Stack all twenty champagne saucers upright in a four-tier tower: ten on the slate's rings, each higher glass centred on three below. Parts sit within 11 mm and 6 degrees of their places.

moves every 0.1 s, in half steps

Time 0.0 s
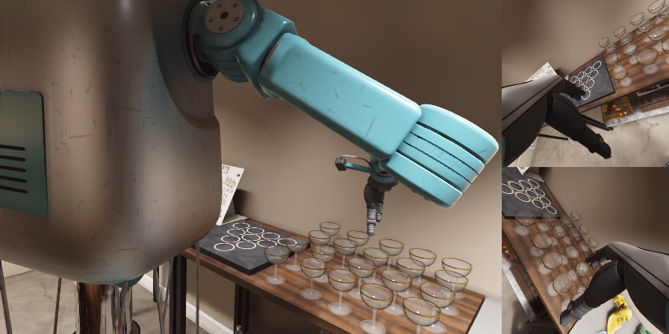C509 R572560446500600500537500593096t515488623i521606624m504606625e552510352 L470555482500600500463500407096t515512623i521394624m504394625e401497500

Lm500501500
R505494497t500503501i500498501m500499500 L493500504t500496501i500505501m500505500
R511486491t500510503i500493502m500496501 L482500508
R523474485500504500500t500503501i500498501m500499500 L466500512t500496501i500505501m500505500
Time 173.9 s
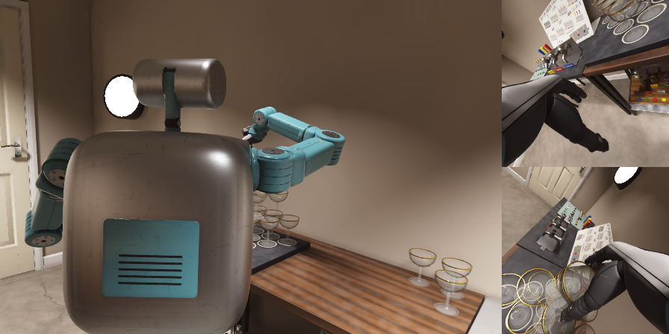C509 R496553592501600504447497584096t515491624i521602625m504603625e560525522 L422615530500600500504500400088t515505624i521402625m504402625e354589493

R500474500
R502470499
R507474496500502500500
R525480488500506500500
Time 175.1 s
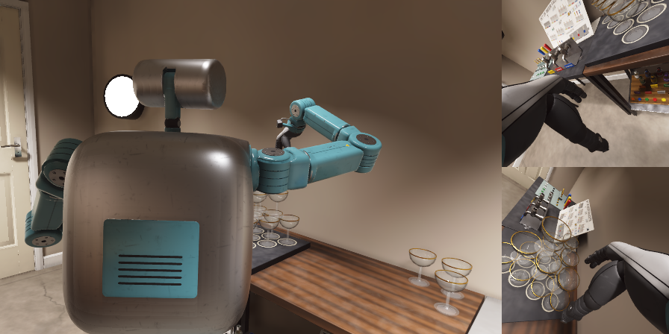C509 R534544576501600502469498595096t515491624i521603625m504603625e579526500 L422615530500600500504500400088t515505624i521402625m504402625e354589493

R601504459498524501500
R601508459497526499500
R599512460499526498500
R598516459500526500500
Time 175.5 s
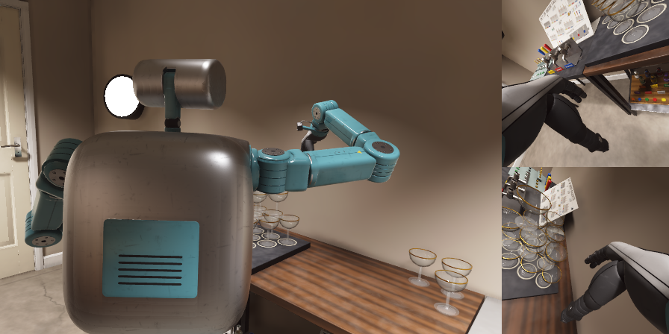C509 R556546567501600502488498599096t515491624i521603625m504603625e586529485 L422615530500600500504500400088t515505624i521402625m504402625e354589493

R598522459498528501500
R597528459498528501500
R595532460497528499500
R595538460497528499500
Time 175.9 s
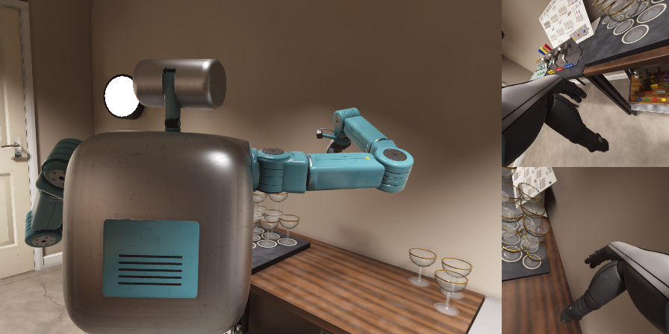C509 R577553559500600500509500600096t515491624i521603625m504603625e589532471 L422615530500600500504500400088t515505624i521402625m504402625e354589493

R593542461500528500500
R590550463500528500500e505514447
R586554465500528500500
R583558465500528500500
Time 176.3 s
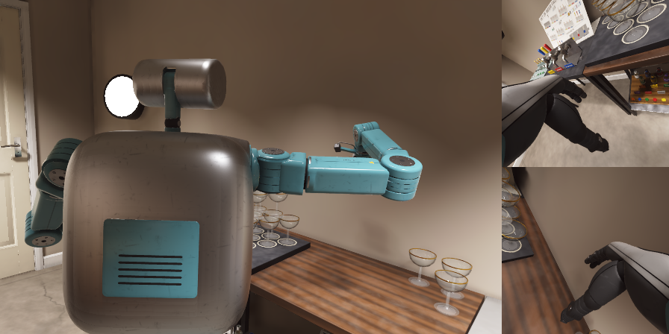C509 R596563551500600500529500596096t515491624i521603625m504603625e590535459 L422615530500600500504500400088t515505624i521402625m504402625e354589493

R583564465500526500500
R582564466500526500500
R582564466499526498500
R580564467499524498500e497508479
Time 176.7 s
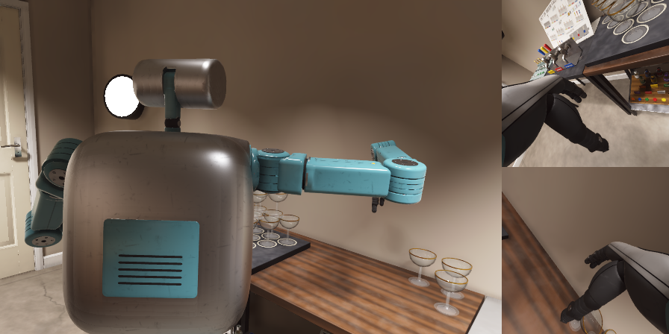C509 R614577544500600500547500588096t515491624i521603625m504603625e589536452 L422615530500600500504500400088t515505624i521402625m504402625e354589493

R580564467500522500500
R580564467500522500500
R582566466499520498500
R580564467501518497500
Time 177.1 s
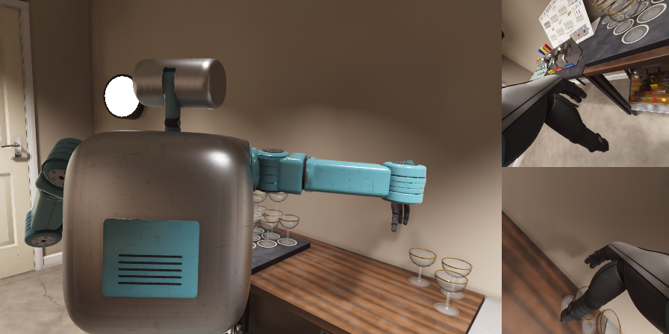C509 R631591537500600499560501580096t515491624i521603625m504603625e589536450 L422615530500600500504500400088t515505624i521402625m504402625e354589493

R578564468502518499500
R573558470500514500500
R563550474500510500500
R547536481501506497500
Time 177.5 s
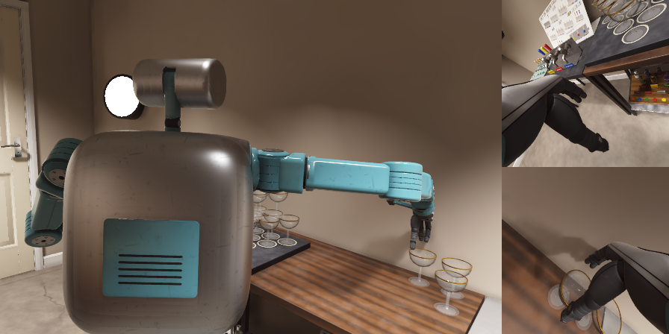C509 R644602531499600500567501575096t515491624i521603625m504603625e589537455 L422615530500600500504500400088t515505624i521402625m504402625e354589493

R530522488501504497500
R515510494
hold
hold
R500500500
